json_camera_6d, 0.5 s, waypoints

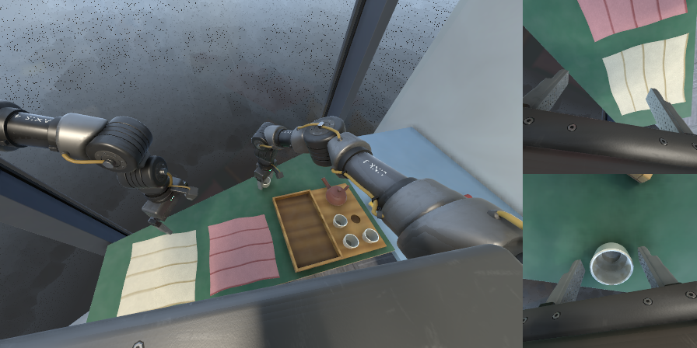R 21 36 854, 0 61 79, -59 64 -49, 76. L -259 123 549, 0 61 79, -30 76 -58, 110. Base. Camera 732, 0 -61 -79
{"right": {"position": [0.021, 0.036, 0.854], "rotation": [0.809, 0.465, -0.359, -0.587, 0.643, -0.491], "gripper": 0.076}, "left": {"position": [-0.259, 0.123, 0.549], "rotation": [0.955, 0.237, -0.179, -0.297, 0.756, -0.584], "gripper": 0.110}, "base": [0.000, 0.000, 0.000]}

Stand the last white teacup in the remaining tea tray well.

{"right": {"position": [0.021, 0.036, 0.854], "rotation": [0.811, 0.461, -0.360, -0.585, 0.643, -0.494], "gripper": 0.046}, "left": {"position": [-0.259, 0.123, 0.549], "rotation": [0.955, 0.237, -0.179, -0.297, 0.756, -0.583], "gripper": 0.110}, "base": [0.000, 0.000, -0.001]}
